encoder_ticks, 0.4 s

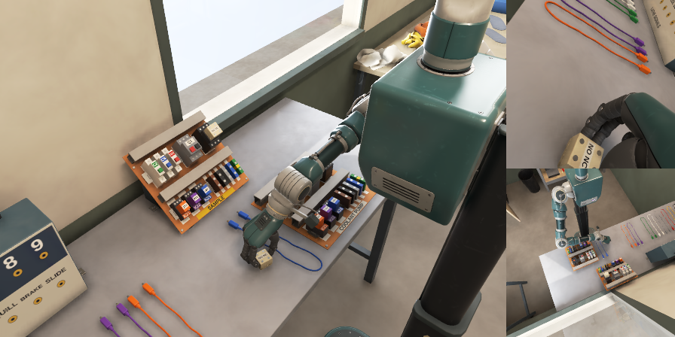R joints 40 26 -93 104 30 -43 15, 323 115 23, 0 -1 -100, 28 96 -1, 36, tips 15 20 124, 24 71 125, 6 70 126, -10 40 66, -21 39 60. Torso joints 841. Base. Camera -97 597 883, 51 -56 -65, -75 -66 -3
2500,2341,994,3226,2389,1555,2219,36,15,20,124,24,71,125,6,70,126,-10,40,66,-21,39,60,841,0,0,2048

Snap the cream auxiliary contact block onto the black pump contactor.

2518,2366,995,3258,2412,1548,2210,19,17,40,119,23,63,123,6,63,123,-10,40,63,-20,39,57,841,0,0,2048
